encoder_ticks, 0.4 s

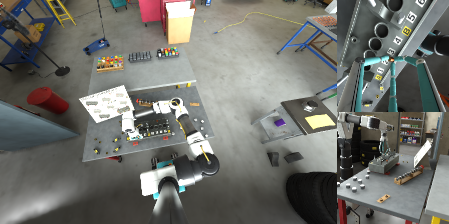R joints 85 -2 -100 88 -96 81 94, 368 190 122, 0 0 -100, -100 5 0, 16, tips 0 -21 200, 10 5 199, -10 6 198. Torso joints 430. Base. Camera 46 -17 1136, 45 -10 -89, -23 -97 0
3012,2029,915,3050,961,2965,3112,16,0,-21,200,10,5,199,-10,6,198,430,0,0,2048

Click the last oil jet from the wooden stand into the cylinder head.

3012,2029,915,3050,961,2964,3112,27,0,-27,200,15,8,199,-15,9,199,430,0,0,2048
